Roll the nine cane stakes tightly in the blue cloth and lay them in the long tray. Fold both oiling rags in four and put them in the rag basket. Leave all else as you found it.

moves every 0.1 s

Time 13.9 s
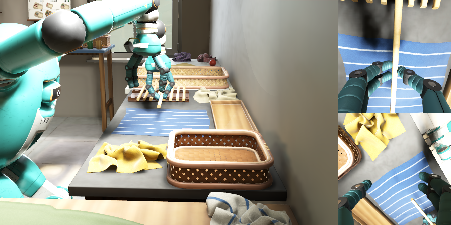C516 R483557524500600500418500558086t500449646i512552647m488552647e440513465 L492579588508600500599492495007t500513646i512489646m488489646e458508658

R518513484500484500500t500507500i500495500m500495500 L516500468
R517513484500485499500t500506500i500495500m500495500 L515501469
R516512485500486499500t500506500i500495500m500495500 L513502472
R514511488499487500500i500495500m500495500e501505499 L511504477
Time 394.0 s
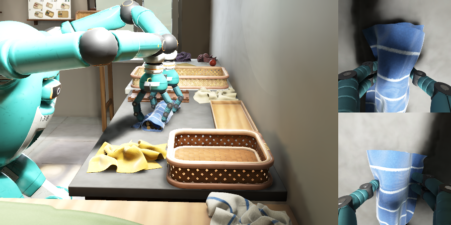C516 R484589554497600501402497518063t500460645i512541646m488540647e455524485 L496591591498600500598502482041t500531645i512473646m488473646e461508651

R504496500t500491500m500503500
R504497499t500500501i500499500m500499500
R503498499t500505500i500497500m500498500
R503500500i500495500m500496500
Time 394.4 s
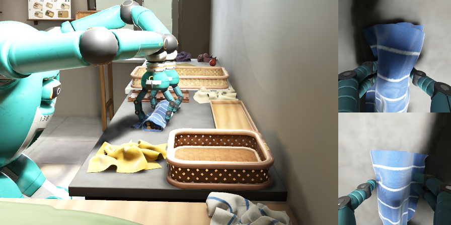C516 R486588553497600501402497518068t500456646i512542646m488541647e455524486 L496591591498600500598502482041t500531645i512473646m488473646e461508651

R504501500t500505500m500496500
Rt500501500i500499500m500499500
R503502499t500506500i500496500m500496500
R502504499499500499500t500501500i500499500m500499500
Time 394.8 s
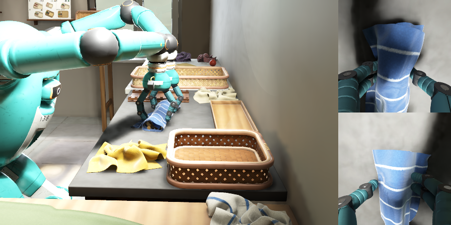C516 R487588553497600501402497518058t500462646i512537647m488537647e455524486 L496591591498600500598502482041t500531645i512473646m488473646e461508651

R501506500t500508499i500494499m500494499
R501507500t500501500i500499500m500499500
R501508500i500499500
R501508500t500499500i500500501m500500501
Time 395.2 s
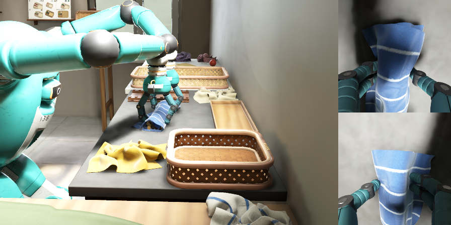C516 R487591553498600500402498518054t500464646i512535646m488535647e456525486 L496591591498600500598502482041t500531645i512473646m488473646e461508651

R500506500m500499500
R500504500t500501500
R501503500t500508499i500494499m500494499
Rt500515497i500489498m500489498
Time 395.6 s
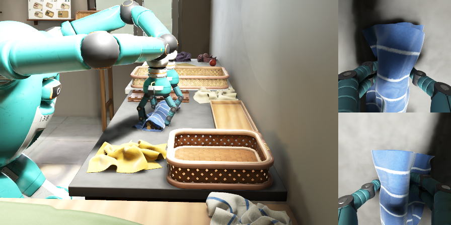C516 R488592553498600500402498518052t500465645i512535647m488534646e456526486 L496591591498600500598502482041t500531645i512473646m488473646e461508651

Rt500519495i500486497m500486497
R501502499t500517495i500486497m500486497
Rt500515496i500487498m500487498
Rt500513497i500489498m500489498
R501503499500500500500t500512498i500491499m500490499
Rt500511498m500491499
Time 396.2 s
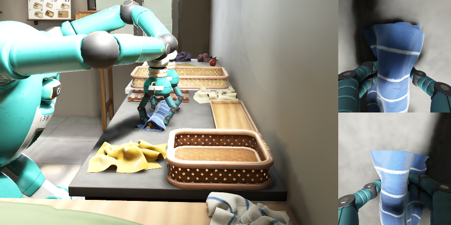C516 R488592553498600501402498518043t500470645i512530646m488530646e456526486 L496591591498600500598502482041t500531645i512473646m488473646e461508651

Rt500510498i500492499m500492499
Rt500509498i500492499m500492499
Rt500508498i500493499m500493499
Rt500512497i500490498m500490498
Rt500517495i500487497m500486497
Ri500486497
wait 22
L500503500t500483496
L501503500t500489498i500506499m500507499
L502502500t500497500i500499501m500500501
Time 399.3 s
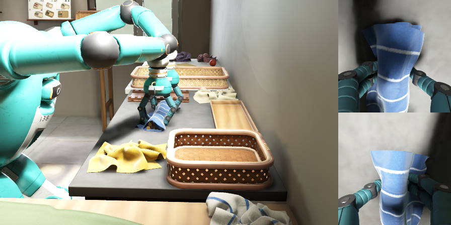C516 R488592553498600501402497518043t500470645i512530646m488530646e456526486 L496591591498600500598502482041t500531645i512473646m488472646e461508651

L503502499t500503501i500494501m500494501
L503502499t500504500i500493500
L503502499500500499500t500504500i500494500m500494500
L503501500t500505500i500493500m500494500
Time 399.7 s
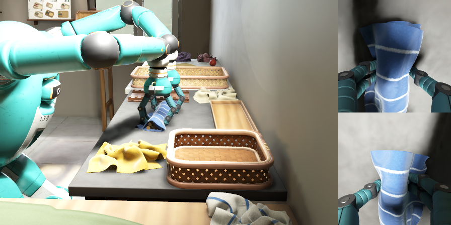C516 R488592553497600501402497518043t500470645i512530646m488530646e456526486 L497591591498600500598502482052t500535646i512466647m488466646e461508650

L503500500500500499500t500504500i500493500m500493500
L503501500t500504500i500492500m500493500
L503501499500500499500t500504500i500492500m500493500
L503500499t500504500i500493500m500494500
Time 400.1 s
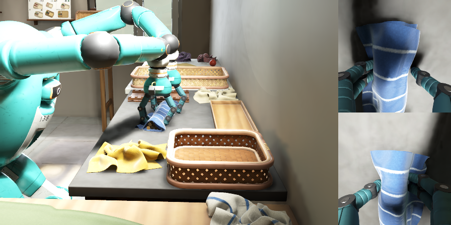C516 R488592553497600501402497518043t500470645i512530646m488530646e456526486 L498591591499600500598501482064t500540646i512459646m488459646e461508650

L503500499500500499500t500505500i500492500m500493500
L503500500m500496500
L503500500500500499500t500505500i500497500
Li500499500
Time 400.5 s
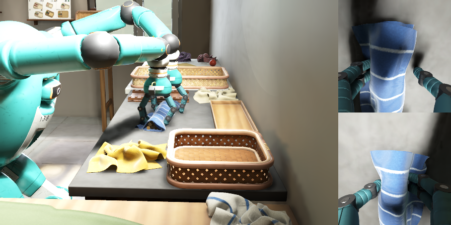C516 R488592553497600501402497518043t500470645i512530646m488530646e456526486 L499591591501600500598499482074t500545646i512453646m488454646e461508649

L503501499500500499500t500505500m500498500
L503500499
L503500500t500505500i500497500m500496500
L503501500499500499500t500503500
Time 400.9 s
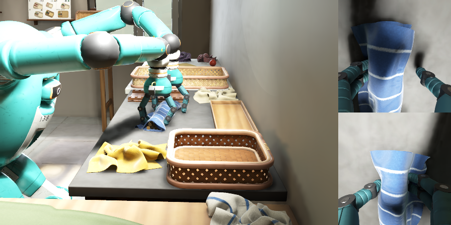C516 R488592553497600501402497518043t500470645i512530646m488530646e456526486 L500591590501600500598499482080t500549646i512452646m488451646e461508649

L503501499t500503500i500497500m500497500
L502501499500500499500
Li500499500
L500502500500500499500
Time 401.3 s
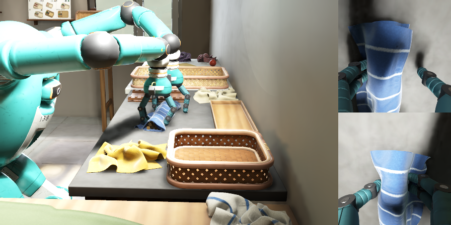C516 R488592553498600501402497518043t500470645i512530646m488530646e456526486 L501591590503600500598497482086t500552646i512449646m488448646e461509649

L499502500
L497502501
L494503501e497494502
L493503501e497495503
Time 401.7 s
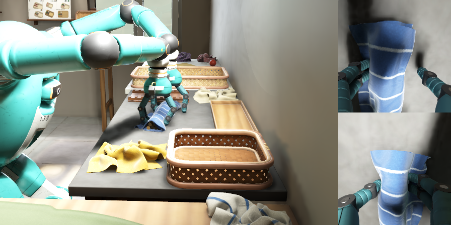C516 R488592553498600501402497518043t500470645i512530646m488530646e456526486 L499591590503600500598497482085t500552646i512450646m488449646e461507650

L492503502i500499501
L492503502m500499501
L493502502i500498501
L492503502
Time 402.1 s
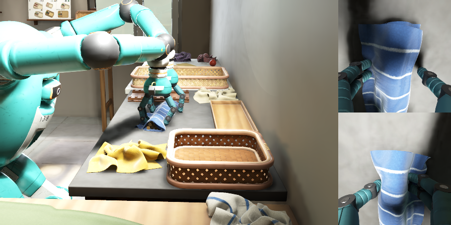C516 R488592553498600501402497518042t500470645i512530646m488530646e456526486 L496591591503600500598497482085t500552646i512450647m488449647e460506651

L492503502
L492503502i500498500
L493503502m500499500
L494503501i500498500
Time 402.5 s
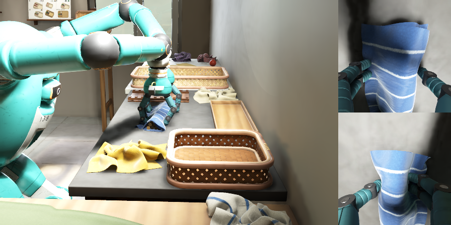C516 R488592553498600501402497518042t500470645i512530646m488530646e456526486 L493591592503600500598497482085t500552646i512449647m488449647e459505653

L495503501
hold
hold
hold
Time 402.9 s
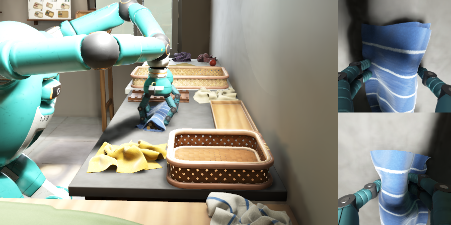C516 R488592553498600501402497517042t500470645i512530646m488530646e456526486 L492591592503600500598497482085t500552646i512449647m488450647e459505653

hold
Li500498499m500498499
hold
L499503501
L498502501
L497502501
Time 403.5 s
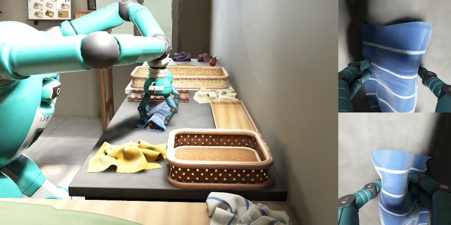C516 R488592553498600501402497517042t500470645i512530646m488530646e456526486 L491591592503600500598497482086t500552646i512448646m488449646e459505653

L496501501
L498500501500500501500i500500501
L500498501501500504500t500498500i500502501m500501501
L502496500501500504500t500496500i500505501m500504501
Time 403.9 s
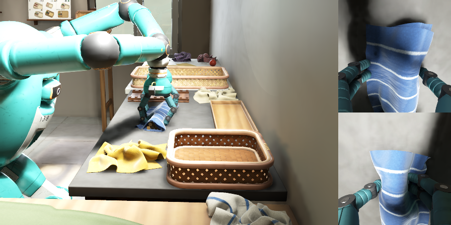C516 R488592553498600501402497517042t500471645i512530646m488530646e456526486 L490591592500600500598500482087t500552646i512448647m488448646e459505653

L503494499500500504500t500491500i500508500m500508500
L503494499t500486500i500511500m500512500
L504496499t500482498i500514499m500514499
L504496499t500484498i500513499m500513499
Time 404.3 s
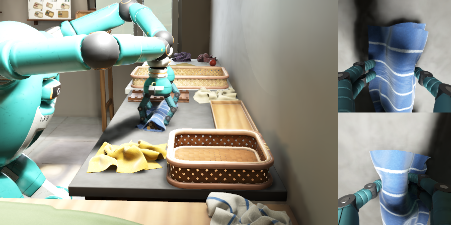C516 R488592553497600501402497517042t500471645i512530646m488530646e456526486 L492588592497600500598503482063t500540645i512459647m488459646e459505652

L504496500t500505500i500499500m500499500
L504496500t500505501i500498500m500498500
L505497499i500498501m500498501
L505498499t500501500i500499500m500499500
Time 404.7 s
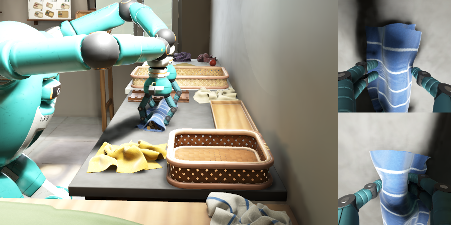C516 R488592553498600501402497517042t500471645i512530646m488530646e456526486 L493587592497600500598503482061t500540645i512462646m488462646e459505652

L504500499t500498500i500502500m500501500
L504501499t500496500i500503500m500503500
L504502499500500499500t500498500i500502500m500502500
L503503499t500496500i500503500m500503500
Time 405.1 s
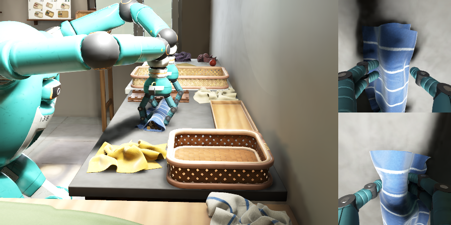C516 R488592553498600501402497517042t500471645i512530646m488530646e456526486 L495587591497600500598503482056t500537645i512464647m488464646e460506651

L502505500t500499500i500501500m500501500
L501506500t500500501
L500507500t500501500
L500507500
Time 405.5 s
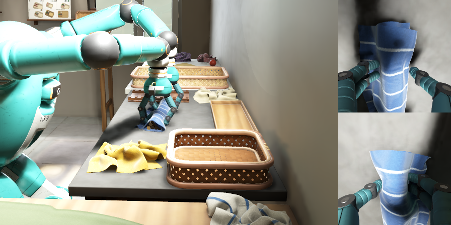C516 R488592553498600501402497517042t500471645i512530646m488530646e456526486 L495589591497600500598503482055t500537646i512465647m488464646e460507651

L501507500500500499500t500499500i500501500m500501500
L501506500t500496500i500503500m500502500
L501505500t500492499i500506500m500505500
L501503500t500487497i500510498m500510498
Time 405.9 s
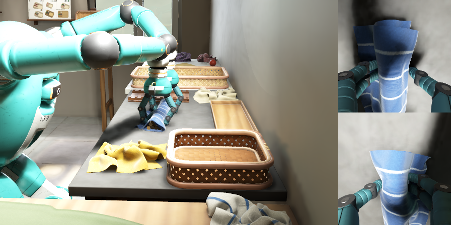C516 R488592553498600501402497517042t500471645i512530646m488530646e456526486 L496591591498600500598502482050t500533646i512466647m488466646e461508651

Lt500483496i500514498m500514498
L501502500
L501502500500500501500t500487497i500511498m500511498
Lt500489498m500510499
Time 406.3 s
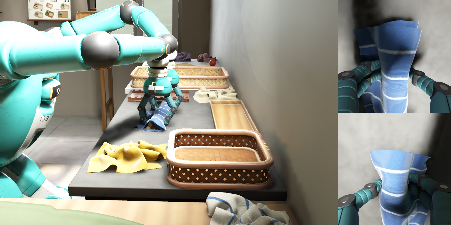C516 R488592553498600501402498517042t500471645i512530646m488530646e456526486 L496591591498600500598502482043t500529645i512470646m488469646e461508650

L502503500t500491498i500508498m500508499
Lt500493499i500506499m500507500
Lt500494499i500505499m500506500
Lt500495499
Lt500495499i500504499m500505499
hold
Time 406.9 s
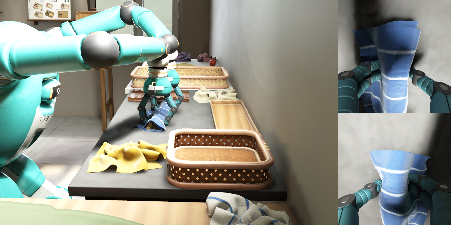C516 R488592553498600501402498518042t500471645i512530646m488530646e456526486 L496591591497600500598503482044t500530645i512470646m488469646e461508650

Lt500490498i500509499m500510499
Lt500483495i500514497m500514497
Lm500515497
Lt500483495i500514497
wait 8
R501502500 L500502500
hold
R500501500 L501501500
R500500500 L501500500
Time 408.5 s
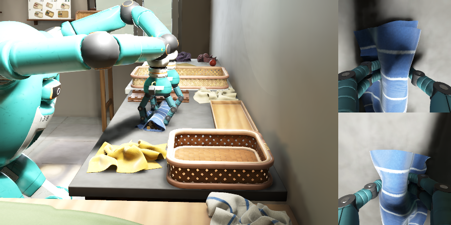C516 R488592553498600501402497518042t500471645i512530646m488530646e456526486 L496591591497600500598503482042t500529645i512470646m488470646e461508650

hold
R500499500t500513497i500490498m500490498 L500499500
R500499500t500508498i500494499m500493499
R500499500t500504500i500497500m500496500 L500499500t500483495i500514497m500514497
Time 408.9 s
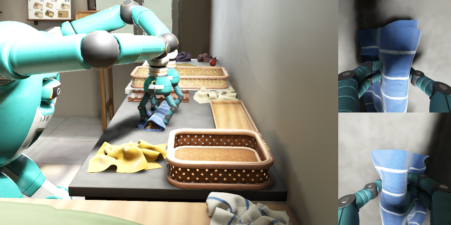C516 R488591553498600501402498518041t500471645i512529646m488530646e456526486 L496590591497600500598503482038t500527645i512473646m488472645e461508650

R500499500 L501499500t500487496i500510498m500511498
R501499500i500496500 L501500500t500492498i500506499m500507499
R501499500t500506499i500495500m500495500 L501499500t500497500i500503500m500503500
R500498500t500507498i500494499m500494499 L500500501t500497500m500502500
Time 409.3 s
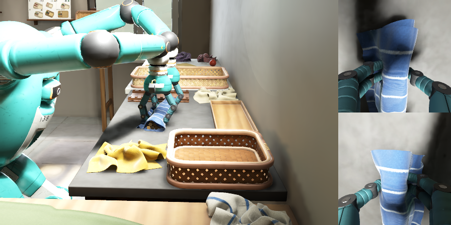C516 R488590553498600501402498518040t500471645i512529646m488528646e456526486 L496589591497600500598503482034t500526644i512474645m488474645e461507650

R500498500t500508498i500493499m500494499 L500499500i500503500e498495500
R500497500t500509498i500493499m500493499 L500498500m500503500
R500498500t500510498i500493499m500493499 L500498500t500497499i500503500m500503500
R500499500t500510498i500493499m500492499 L500498500t500497500i500503500m500503500
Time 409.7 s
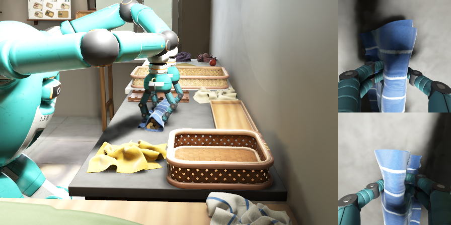C516 R488589553498600501402498518032t500476644i512525646m488525646e456525486 L496588591497600500598503482030t500523644i512477646m488476646e460506650

R500499500t500511497i500492498m500492498 Lm500503500
Rt500511497i500491498m500491498 Lt500497500i500503500m500503500
Rt500510497i500491498m500491498 Lt500496499i500504500m500504500
Rt500511497i500491498m500490498 Lt500495499i500505499m500505499
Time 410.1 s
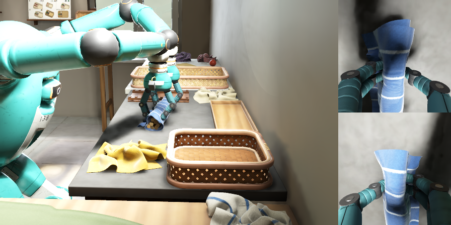C516 R488588553498600501402498518024t500480644i512522645m488522646e456525486 L496588591498600500598502482027t500522644i512478646m488477646e460506650

Rt500511497i500490498m500490498 Lt500494499i500505499m500506499
Lt500493499i500506499m500506499
Rt500510497m500490497 Lt500492498i500506499m500506499
Rt500510497i500490497m500490497 Lt500494499
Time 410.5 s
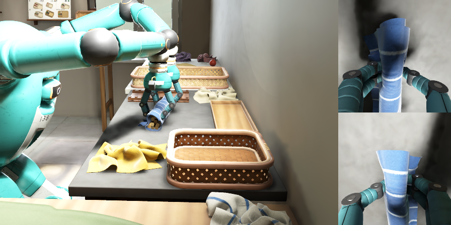C516 R488588553498600501402498518018t500484643i512519646m488519645e456524486 L496587591498600500598502482021t500519644i512481646m488480646e460506650

Rt500511496i500489497m500489497 Lt500497500i500502500m500503500
Rt500512496
Rm500489497 Li500503499
Ri500489497 Lt500496499m500504499
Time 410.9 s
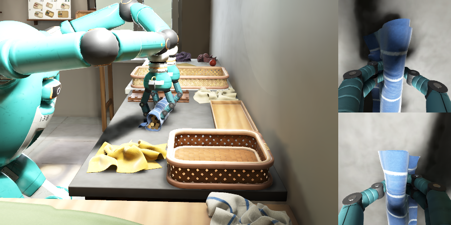C516 R488588553498600501402498518016t500485643i512519646m488517645e456524486 L496587591498600500598502482021t500519645i512481646m488480646e460505650

Rt500512496 Lt500495499i500504499m500505499
Ri500488496m500489496 Lt500494498i500504499
Lt500496499i500503499m500504499
hold
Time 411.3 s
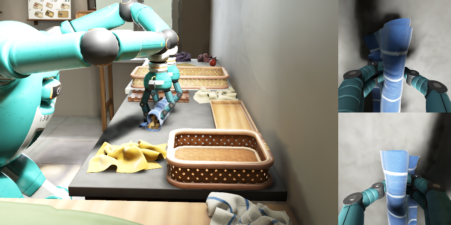C516 R488588553498600501402498518015t500486643i512518646m488517645e456524486 L496587591498600500598502482020t500518645i512482646m488481646e460505650

hold
hold
hold
hold
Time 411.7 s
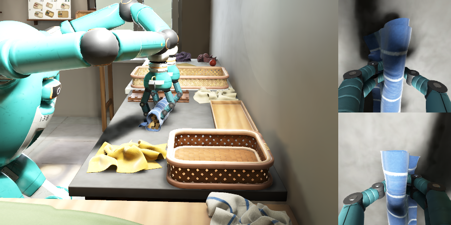C516 R488588553498600501402498518014t500486643i512518646m488517645e456524486 L496587591498600500598502482020t500518645i512482646m488481646e460506650

Lt500496499
Rm500489497 Lt500495499i500504499m500505499
Lt500494498i500505499
Lt500493498m500506499
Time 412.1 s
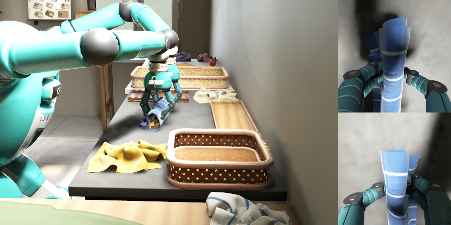C516 R488588553498600501402498518014t500486643i512518646m488516646e456524486 L496587591498600500598502482020t500518645i512482646m488481646e460506650

Ri500488496 Lt500496499i500503499m500504499
Rt500512495m500489496
Li500504499
Lt500495499m500505499
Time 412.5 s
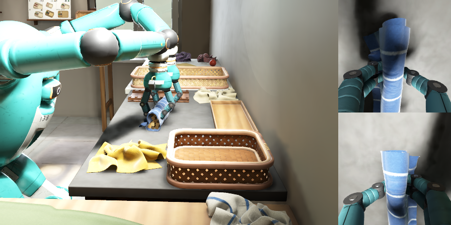C516 R488588553498600501402498518013t500486643i512518646m488516646e456524486 L496587591498600500598502482019t500518645i512482646m488481646e460505650

Li500505499
R500505499 Lt500494498i500506498m500506498
Rt500511496 Lt500492497i500507498m500507498
hold
